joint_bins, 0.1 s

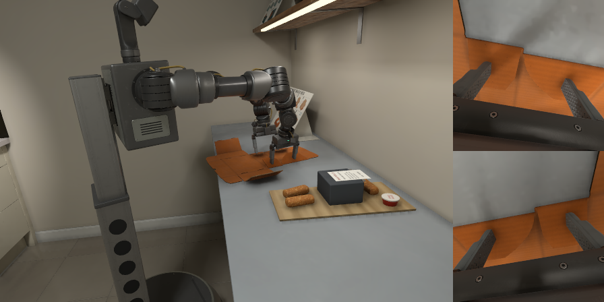R joints 89 10 -116 63 -55 16 64, 632 -105 25, 3 20 -98, -99 11 -1, 109. L joints 86 -5 -121 37 -60 31 39, 655 58 25, -4 -20 -98, 98 -19 0, 109. Torso joints 786. Base. Camera -137 -1092 490, 42 85 -31, 88 -46 -8

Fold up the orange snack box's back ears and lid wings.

127 126 128 125 128 129 127 252 127 127 128 126 129 128 129 252 128 128 128 128
